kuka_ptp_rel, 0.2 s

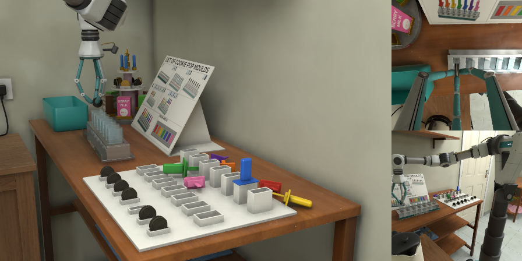R joints 66 25 -58 48 -121 91 20, 689 -202 130, -1 -1 -100, -100 5 1, 9, tips 0 -10 199, 11 5 199, -9 5 199. Torso joints 525. Base. Camera -843 -681 419, 97 8 -25, 8 -100 0

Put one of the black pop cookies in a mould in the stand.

PTP_REL {A1 0.11, A2 -1.18, A3 -0.47, A4 -2.43, A5 -0.47, A6 -0.27, A7 -0.81}
GRIP(0.0)
SET_index({index_x 2.3, index_y 1.6, index_z 1.1})
SET_middle({middle_x -1.3, middle_y 0.8, middle_z 1.1})
